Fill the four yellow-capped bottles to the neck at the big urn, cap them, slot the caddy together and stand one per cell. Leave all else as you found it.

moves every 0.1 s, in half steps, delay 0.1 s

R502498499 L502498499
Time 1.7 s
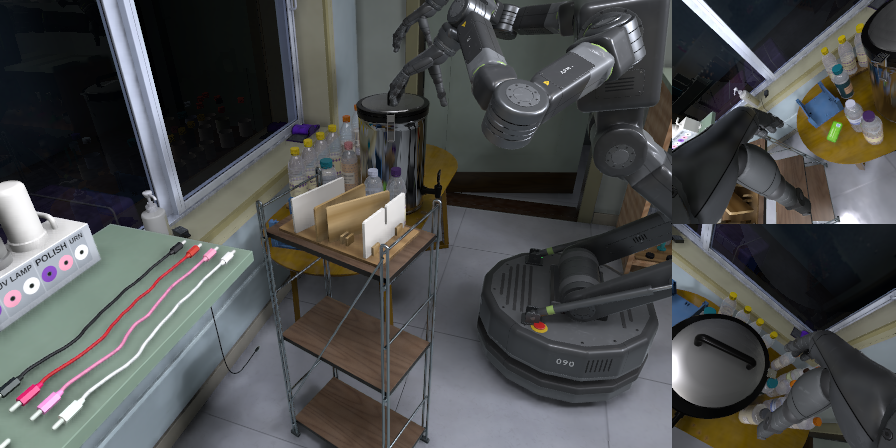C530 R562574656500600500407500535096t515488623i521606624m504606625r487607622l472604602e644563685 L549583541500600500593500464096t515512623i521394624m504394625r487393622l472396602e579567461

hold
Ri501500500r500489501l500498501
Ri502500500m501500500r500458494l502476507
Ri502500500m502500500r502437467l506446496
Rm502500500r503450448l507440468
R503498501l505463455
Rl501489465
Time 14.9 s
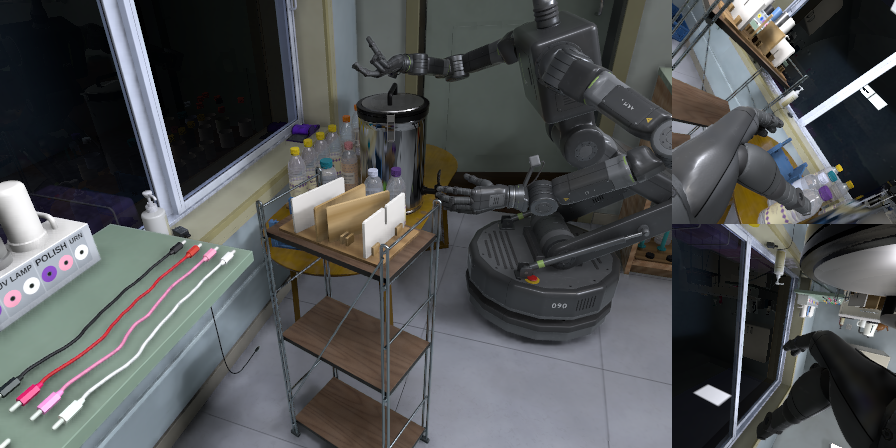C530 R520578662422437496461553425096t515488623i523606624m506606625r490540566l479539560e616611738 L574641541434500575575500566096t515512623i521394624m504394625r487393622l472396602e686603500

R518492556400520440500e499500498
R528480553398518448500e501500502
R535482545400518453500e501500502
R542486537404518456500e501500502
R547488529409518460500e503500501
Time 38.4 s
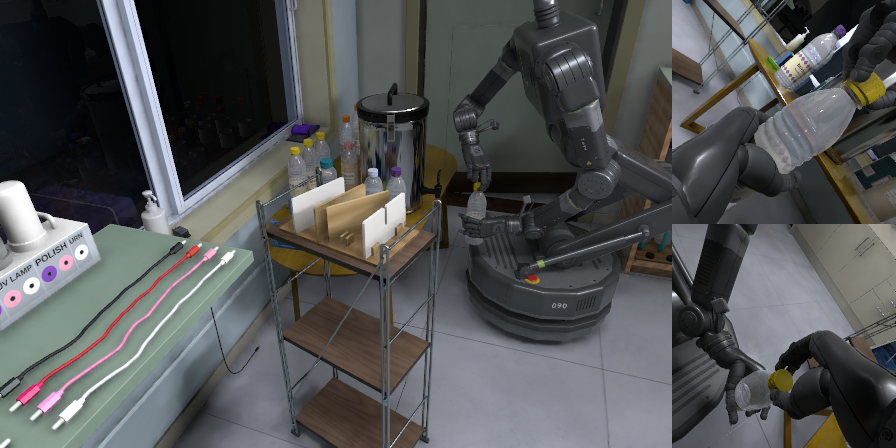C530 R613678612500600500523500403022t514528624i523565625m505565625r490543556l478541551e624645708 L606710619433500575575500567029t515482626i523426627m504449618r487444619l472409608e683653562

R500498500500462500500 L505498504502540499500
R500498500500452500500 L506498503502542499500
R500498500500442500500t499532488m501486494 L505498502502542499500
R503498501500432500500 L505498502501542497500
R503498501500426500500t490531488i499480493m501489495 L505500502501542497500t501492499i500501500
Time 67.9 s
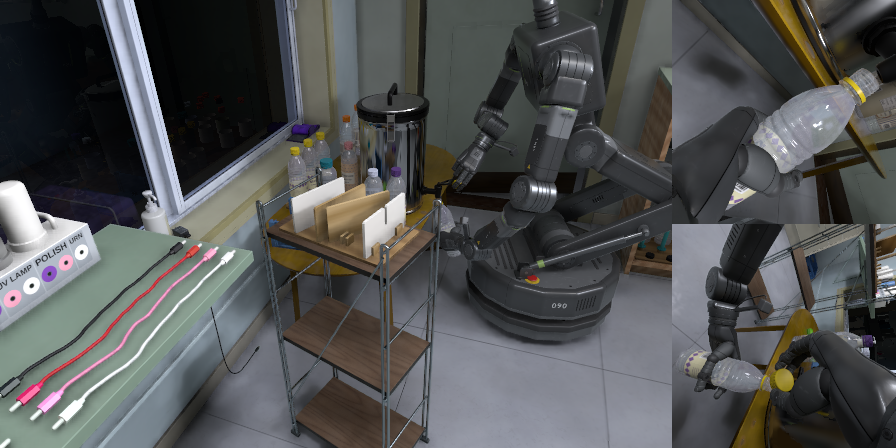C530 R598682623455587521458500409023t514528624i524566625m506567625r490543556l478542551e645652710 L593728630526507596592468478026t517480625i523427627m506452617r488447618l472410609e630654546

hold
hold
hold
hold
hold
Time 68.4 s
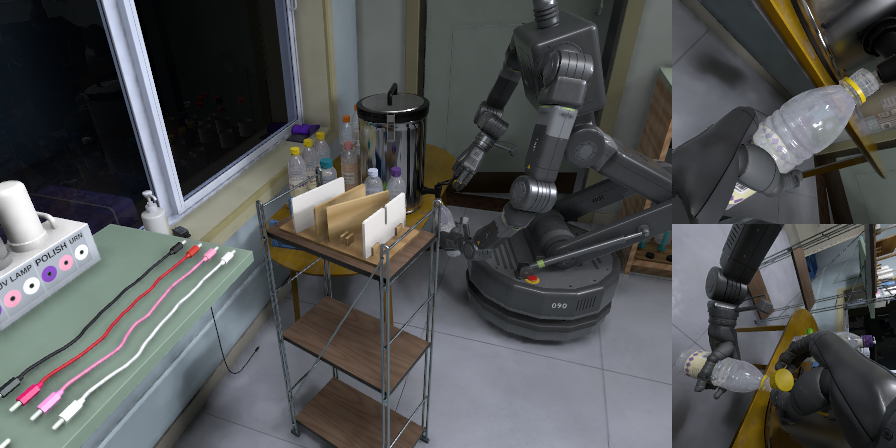C530 R598682623455587521458500409023t514528624i524566625m506567625r490543556l478542551e645652710 L593728630526507596592468478026t517480625i523427627m506452617r488447618l472410609e630654546

hold
hold
hold
hold
hold
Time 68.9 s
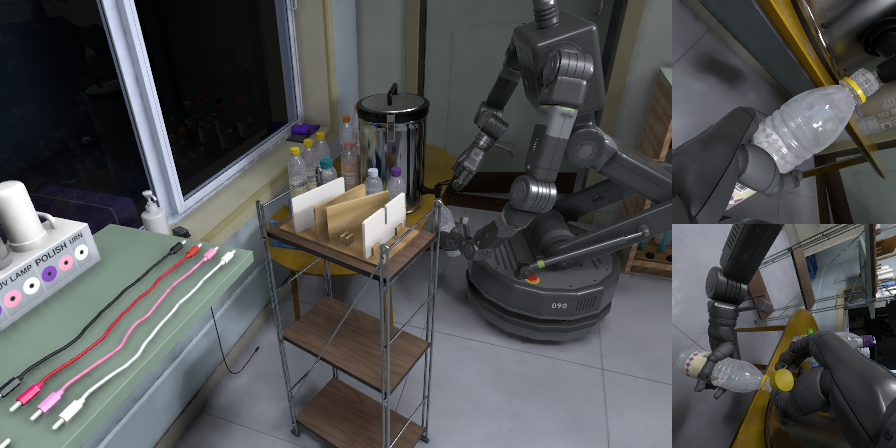C530 R598682623455587521458500409023t514528624i524566625m506567625r490543556l478542551e645652710 L593728630526507596592468477026t517480625i523427627m506452617r488447618l472410609e630654546

hold
hold
hold
hold
hold
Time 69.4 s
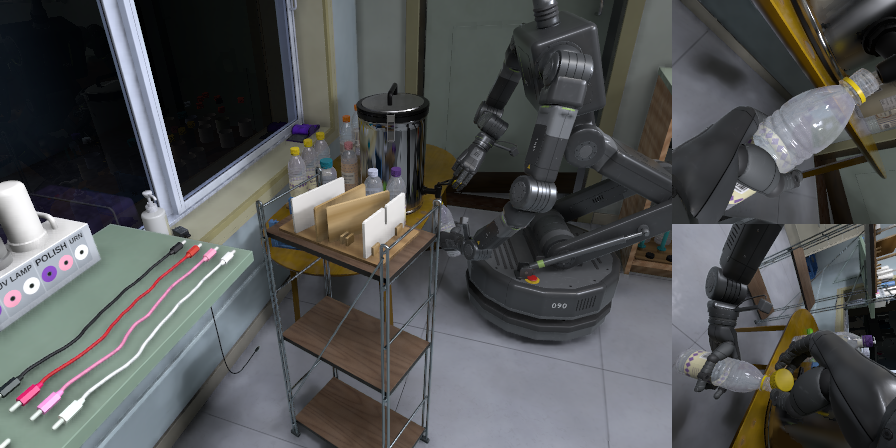C530 R598682623455587521458500409023t514528624i524566625m506567625r490543556l478542551e645652710 L593728630526507596592468477026t517480625i523427627m506452617r488447618l472410609e630654546

hold
hold
hold
hold
hold
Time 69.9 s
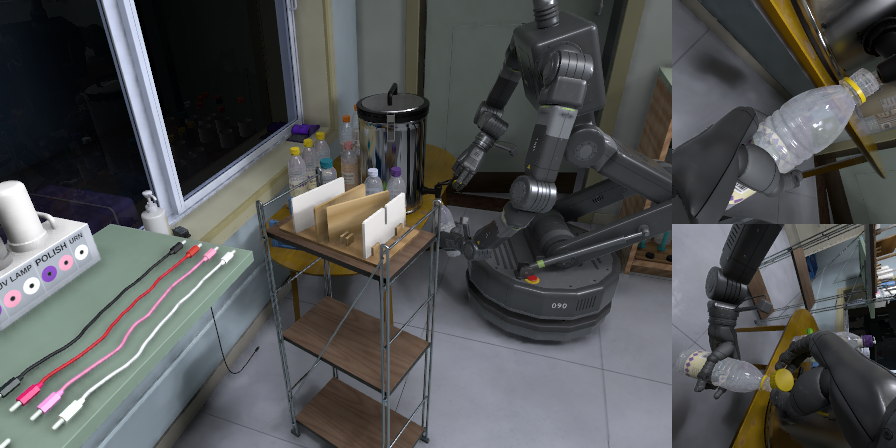C530 R598682623455587521458500409023t514528624i524566625m506567625r490543556l478542551e645652710 L593728630526507596592468477026t517480625i523427627m506452617r488447618l472410609e630654546

hold
hold
hold
hold
hold
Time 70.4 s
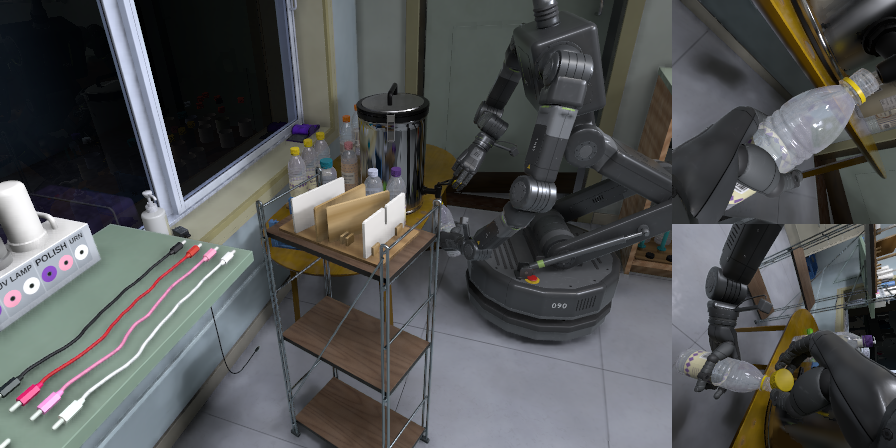C530 R598682623455587521458500409023t514528624i524566625m506567625r490543556l478542551e645652710 L593728630526507596592468477026t517480625i523427627m506452617r488447618l472410609e630654546

hold
hold
hold
hold
hold
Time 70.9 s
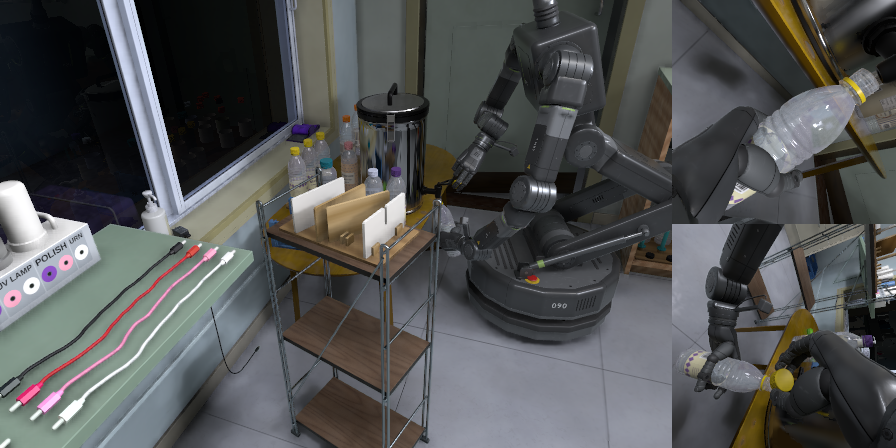C530 R598682623455587521458500409023t514528624i524566625m506567625r490543556l478542551e645652710 L593728630526507596592468477026t517480625i523427627m506452617r488447618l472410609e630654546

hold
hold
hold
hold
hold
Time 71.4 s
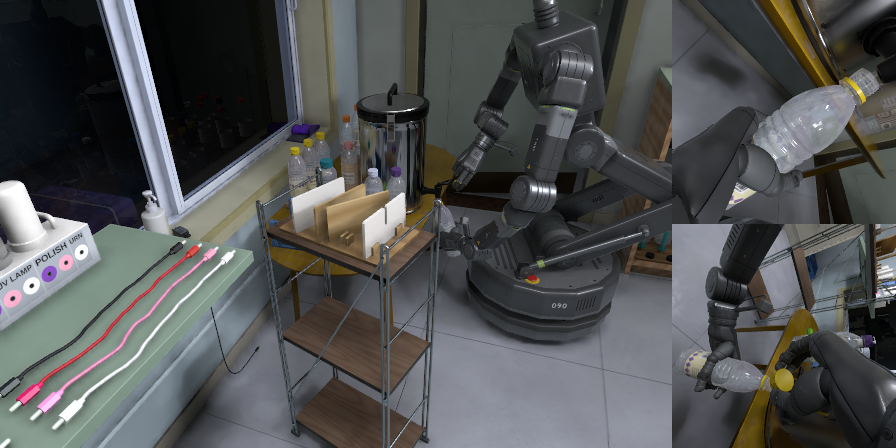C530 R598682623455587521458500409023t514528624i524566625m506567625r490543556l478542551e645652710 L593728630526507596592468477026t517480625i523427627m506452617r488447618l472410609e630654546

hold
hold
hold
hold
hold
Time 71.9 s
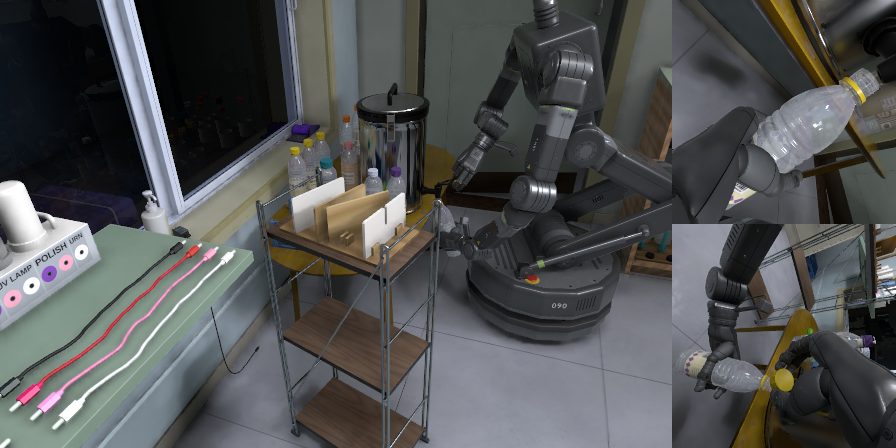C530 R598682623455587521458500409023t514528624i524566625m506567625r490543556l478542551e645652710 L593728630526507596592468477026t517480625i523427627m506452617r488447618l472410609e630654546

hold
hold
hold
hold
hold
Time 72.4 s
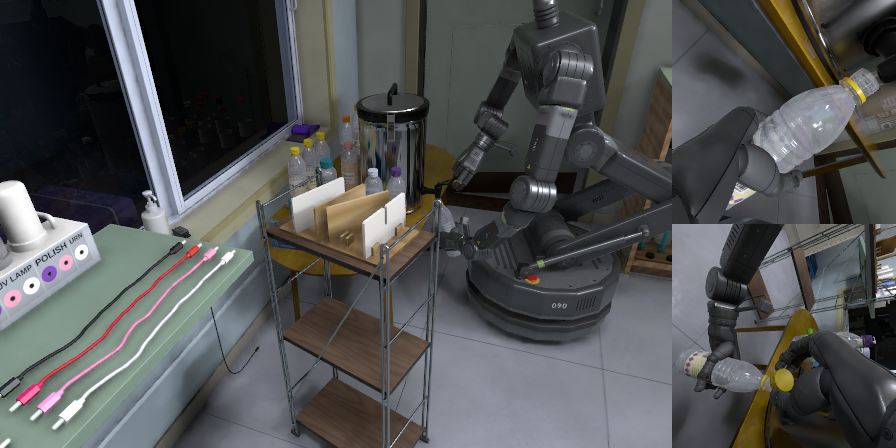C530 R598682623455587521458500409023t514528624i524566625m506567625r490543556l478542551e645652710 L593728630526507596592468477026t517480625i523427627m506452617r488447618l472410609e630654546

hold
hold
hold
hold
hold
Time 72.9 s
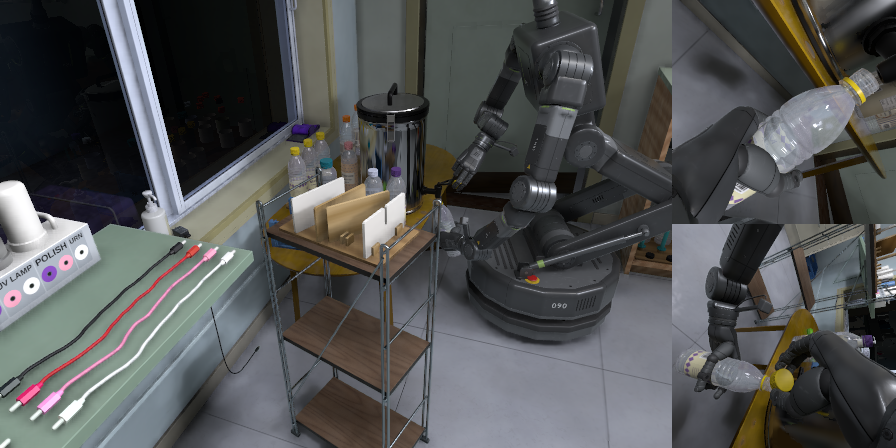C530 R598682623455587521458500409023t514528624i524566625m506567625r490543556l478542551e645652710 L593728630526507596592468477026t517480625i523427627m506452617r488447618l472410609e630654546

hold
hold
hold
hold
hold
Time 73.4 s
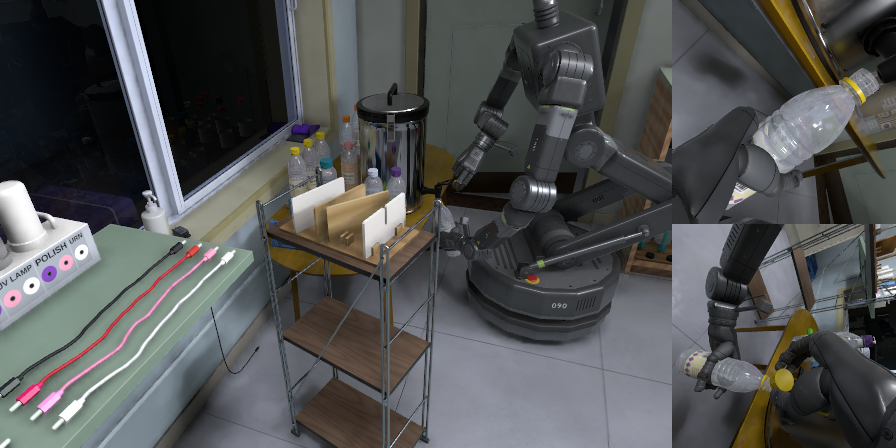C530 R598682623455587521458500409023t514528624i524566625m506567625r490543556l478542551e645652710 L593728630526507596592468477026t517480625i523427627m506452617r488447618l472410609e630654546

hold
hold
hold
hold
hold
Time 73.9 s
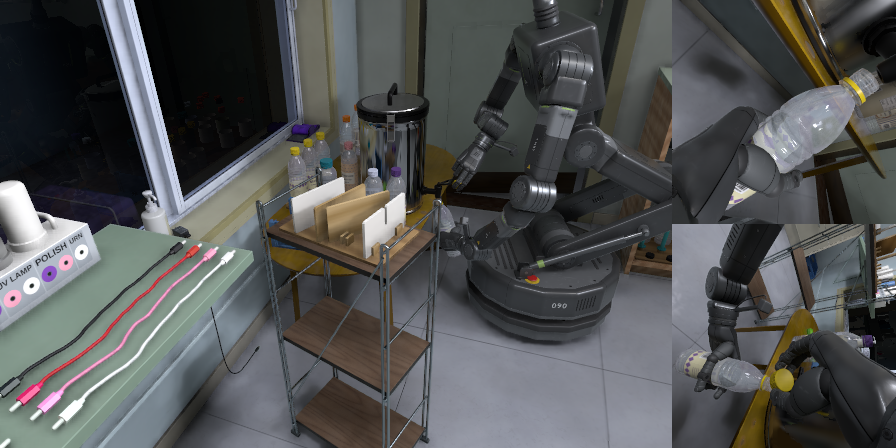C530 R598682623455587521458500409023t514528624i524566625m506567625r490543556l478542551e645652710 L593728630526507596592468477026t517480625i523427627m506452617r488447618l472410609e630654546

hold
hold
hold
hold
hold
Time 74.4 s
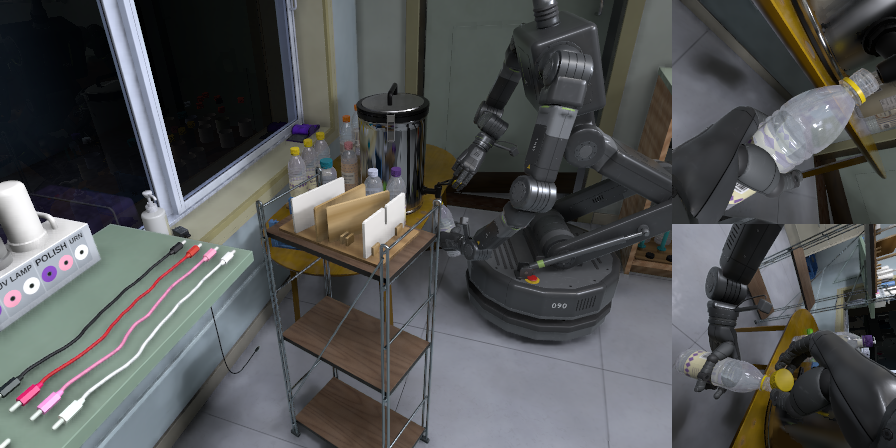C530 R598682623455587521458500409023t514528624i524566625m506567625r490543556l478542551e645652710 L593728630526507596592468477026t517480625i523427627m506452617r488447618l472410609e630654546

hold
hold
hold
hold
hold
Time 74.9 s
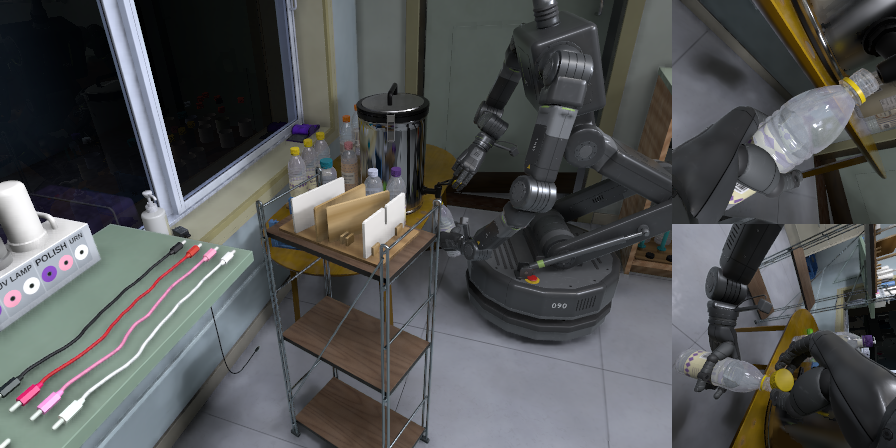C530 R598682623455587521458500409023t514528624i524566625m506567625r490543556l478542551e645652710 L593728630526507596592468477026t517480625i523427627m506452617r488447618l472410609e630654546

hold
hold
hold
hold
hold
